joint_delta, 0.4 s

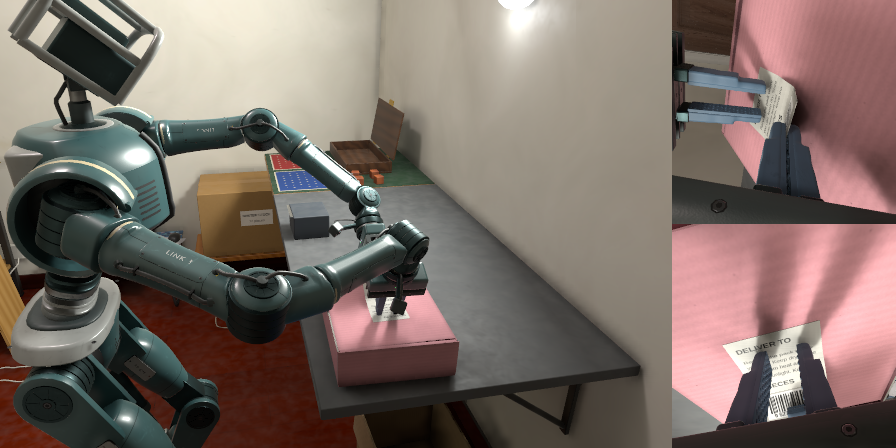R joints 70 32 -69 67 -88 80 -57, 573 -148 95, 0 42 -91, -100 4 2, 23. L joints 97 0 -147 51 -152 -49 163, 578 -71 107, -3 -80 -60, 3 60 -80, 0. Torso joints 390. Base. Camera 294 -991 666, 18 90 -40, 98 -20 0

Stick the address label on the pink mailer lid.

R498497498494500499497501 L509504500508502499501514 B500500500
